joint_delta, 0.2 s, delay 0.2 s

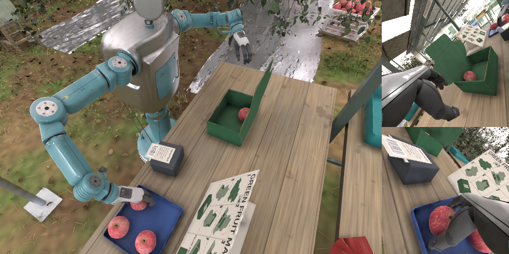R joints 80 105 -94 85 139 -46 -72, 359 -599 36, -1 1 -100, 89 45 0, 73, tips 15 1 125, 21 88 125, 4 91 126. L joints 51 65 -25 128 78 -58 7, 494 208 203, 24 -23 -94, -68 65 -33, 59, tips 15 -10 124, 22 -84 125, 4 -84 125. Torso joints 213. Base. Camera 698 -720 810, -32 54 -78, 89 44 -6

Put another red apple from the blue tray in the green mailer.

R500500500500500500500488t500505500i500492500m500492500 L500500500500500500500501t500500500i500500500m500500500
